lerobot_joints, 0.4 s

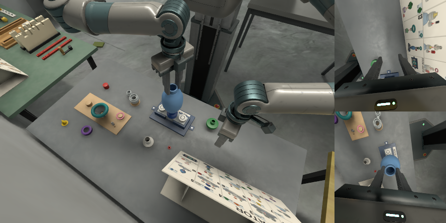R joints 77 9 -87 116 -101 97 38, 431 60 238, 0 0 -100, -93 37 0, 39. L joints 62 59 -85 124 -113 82 -25, 459 303 121, 0 0 -100, 100 0 0, 60. Torso joints 761. Base. Camera 767 260 713, -43 -29 -86, -53 85 -2
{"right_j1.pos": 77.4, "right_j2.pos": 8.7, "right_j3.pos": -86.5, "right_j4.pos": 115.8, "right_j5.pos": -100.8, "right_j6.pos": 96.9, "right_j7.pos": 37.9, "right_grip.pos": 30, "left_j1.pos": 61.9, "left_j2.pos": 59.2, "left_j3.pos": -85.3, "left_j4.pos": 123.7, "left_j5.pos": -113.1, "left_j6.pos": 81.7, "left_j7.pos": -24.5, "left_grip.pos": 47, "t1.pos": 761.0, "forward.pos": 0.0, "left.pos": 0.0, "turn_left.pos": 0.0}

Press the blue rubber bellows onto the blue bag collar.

{"right_j1.pos": 76.7, "right_j2.pos": 8.8, "right_j3.pos": -87.2, "right_j4.pos": 115.4, "right_j5.pos": -101.8, "right_j6.pos": 96.4, "right_j7.pos": 37.5, "right_grip.pos": 22, "left_j1.pos": 61.9, "left_j2.pos": 59.2, "left_j3.pos": -85.3, "left_j4.pos": 123.7, "left_j5.pos": -113.1, "left_j6.pos": 81.7, "left_j7.pos": -24.5, "left_grip.pos": 47, "t1.pos": 761.0, "forward.pos": 0.0, "left.pos": -0.1, "turn_left.pos": 0.0}
